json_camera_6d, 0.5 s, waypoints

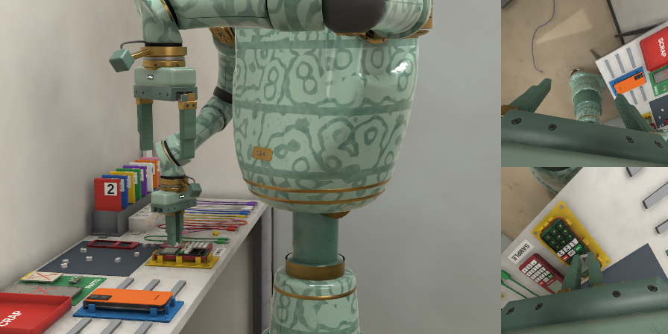R -181 172 1701, 0 99 16, -59 13 -80, 13. L -130 -31 1091, 0 99 16, -61 -12 78, 110. Base. Camera 503, 0 -99 -16
{"right": {"position": [-0.181, 0.172, 1.701], "rotation": [0.809, 0.096, -0.579, -0.587, 0.134, -0.798], "gripper": 0.013}, "left": {"position": [-0.130, -0.031, 1.091], "rotation": [-0.790, 0.101, -0.604, -0.613, -0.124, 0.781], "gripper": 0.110}, "base": [0.000, 0.000, 0.000]}

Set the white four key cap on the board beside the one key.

{"right": {"position": [-0.143, 0.179, 1.697], "rotation": [0.980, 0.024, -0.198, -0.199, 0.161, -0.967], "gripper": 0.009}, "left": {"position": [-0.130, -0.031, 1.091], "rotation": [-0.790, 0.100, -0.605, -0.613, -0.124, 0.780], "gripper": 0.110}, "base": [0.000, 0.000, 0.000]}
